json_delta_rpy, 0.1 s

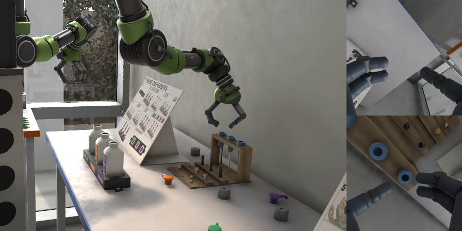R 616 -212 148, -3 4 -100, -52 85 5, 34, tips 0 -26 130, 12 25 131, -12 25 131. L 367 385 243, 0 0 -100, -34 94 0, 45, tips 0 32 130, 12 -31 131, -12 -31 131. Base. Camera -479 -1051 464, 69 69 -20, 71 -70 5

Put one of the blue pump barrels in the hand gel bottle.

{"right": {"position": {"x": -0.1, "y": -0.1, "z": -0.7}, "rotation": {"roll": 0.0, "pitch": -0.2, "yaw": -0.3}}}
